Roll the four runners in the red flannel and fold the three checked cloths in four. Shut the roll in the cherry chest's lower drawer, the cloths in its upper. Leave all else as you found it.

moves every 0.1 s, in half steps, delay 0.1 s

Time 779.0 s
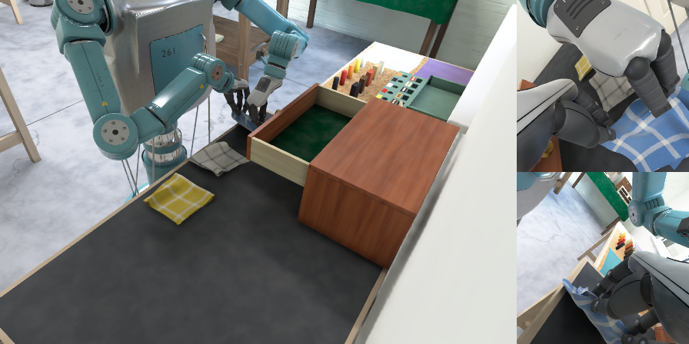C542 R495649488516599505557487581000t514539625i522554626m503554627e428627415 L511650474511599506558489580000t514462625i521447626m504450626e537620556

R509464510503500497500 L509464510506500496500
R509462512503500497500 L509462510506500496500
R507460509503500497500 L507460509
R508458507505500498500 L508458507503500497500
R507458509 L508458507503498497500
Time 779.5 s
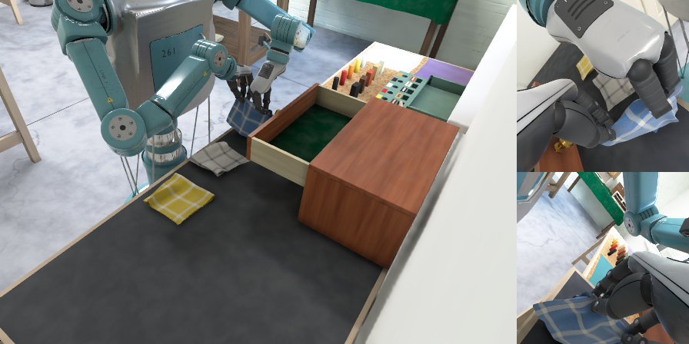C542 R498639490519598508557483580000t514539625i522554626m503554627e433624415 L513640477514598511558483580000t514462625i521448626m504450626e540615553

R506462508503500499500 L506460506505500498500
R504470506503498499500 L506470506
R503480503 L505480504503500499500
R501490503501500498500
hold
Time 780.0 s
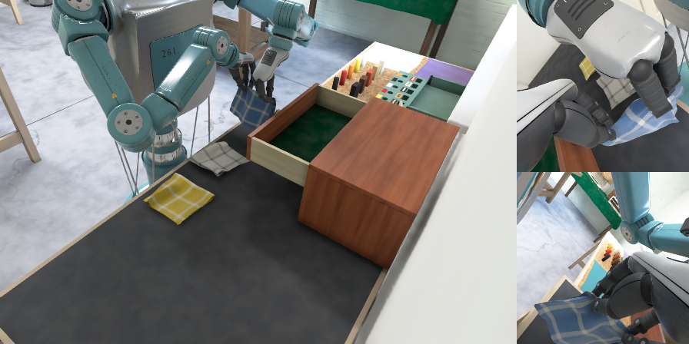C542 R499632492520597510556480580000t514539625i522554626m503554627e438621416 L515632479516598513557480579000t514462625i521447626m504450626e542609551

R500500500 L500500500
hold
hold
hold
hold
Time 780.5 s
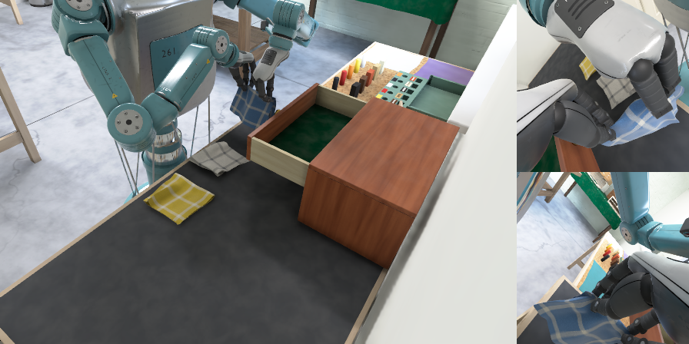C542 R499631492521597510556480580000t514539625i522554626m503554627e438621416 L515631479516598513557480579000t514462625i521447626m504450626e543609551

hold
hold
hold
hold
hold
